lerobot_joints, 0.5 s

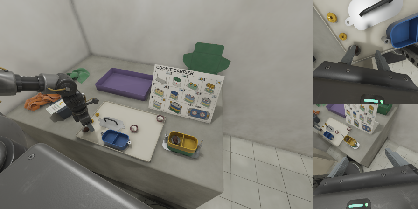R joints 110 81 -79 135 -63 17 -73, 433 -313 426, 45 55 -71, 77 -63 0, 110. L joints 94 79 -125 103 -59 -6 -97, 355 561 76, 0 -1 -100, -49 -87 1, 58. Torso joints 831. Base. Camera 122 35 707, 62 29 -73, 43 -90 0
{"right_j1.pos": 110.4, "right_j2.pos": 80.8, "right_j3.pos": -79.0, "right_j4.pos": 135.4, "right_j5.pos": -62.9, "right_j6.pos": 16.9, "right_j7.pos": -72.6, "right_grip.pos": 100, "left_j1.pos": 93.5, "left_j2.pos": 79.2, "left_j3.pos": -125.1, "left_j4.pos": 103.0, "left_j5.pos": -58.7, "left_j6.pos": -5.8, "left_j7.pos": -97.3, "left_grip.pos": 52, "t1.pos": 831.1, "forward.pos": 0.0, "left.pos": 0.0, "turn_left.pos": 0.0}

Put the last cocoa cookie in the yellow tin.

{"right_j1.pos": 110.5, "right_j2.pos": 80.8, "right_j3.pos": -79.0, "right_j4.pos": 135.5, "right_j5.pos": -63.0, "right_j6.pos": 16.9, "right_j7.pos": -72.5, "right_grip.pos": 100, "left_j1.pos": 92.4, "left_j2.pos": 81.5, "left_j3.pos": -125.5, "left_j4.pos": 97.7, "left_j5.pos": -56.9, "left_j6.pos": -3.7, "left_j7.pos": -110.6, "left_grip.pos": 52, "t1.pos": 831.1, "forward.pos": 0.0, "left.pos": 0.0, "turn_left.pos": 0.0}
